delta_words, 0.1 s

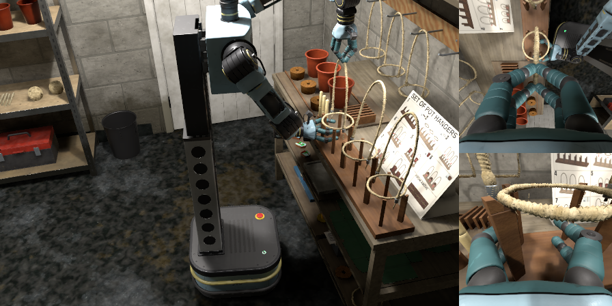R 363 1112 1654, 99 9 5, 5 -1 -100, 54, tips 19 -35 131, 19 36 131, -19 36 131, -19 -35 131. L 371 774 1632, 0 100 0, -99 0 -17, 0, tips 19 6 131, 19 -5 131, -19 -6 132, -19 6 131. Base. Camera 1931, -4 59 81, 100 7 0

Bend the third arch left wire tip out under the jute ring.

R right 2 tipnear 1 open 11t500492500i500505500m500505500r500495500 L down 1 away 1t500495498i500509496m500510496r500490496 B500500500
